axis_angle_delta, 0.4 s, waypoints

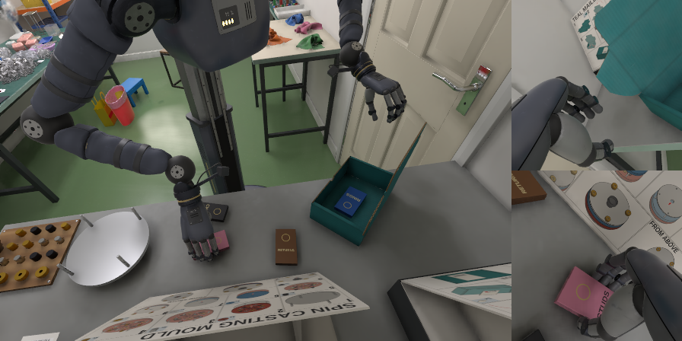R 284 -325 18, 0 0 -100, 90 -45 1, 55, tips 15 11 124, 21 80 126, 4 81 126, -13 79 122, -27 80 109. L 435 268 174, 41 -11 -91, -87 23 -42, 39, tips 15 -20 124, 21 -74 126, 5 -74 125, -12 -74 121, -27 -77 110. Base. Camera 643 -435 634, -54 45 -71, 70 71 -9

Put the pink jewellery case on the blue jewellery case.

right position: 0.0 0.0 0.0; rotation: 0.01 0.86 -0.51 0.1; gripper: 3.6; thumb: 0.1 1.7 -0.2; index: 0.0 -0.8 -0.2; middle: 0.0 -0.6 -0.1; ring: 0.0 0.0 0.0; little: 0.0 -0.3 0.0
left position: 0.0 0.0 0.0; gripper: 3.9; thumb: 0.0 -0.1 0.0; index: 0.0 0.0 0.0; middle: 0.0 -0.1 0.0; ring: 0.0 0.0 0.0; little: 0.0 -0.1 0.0
base: 0.0 0.0 0.0
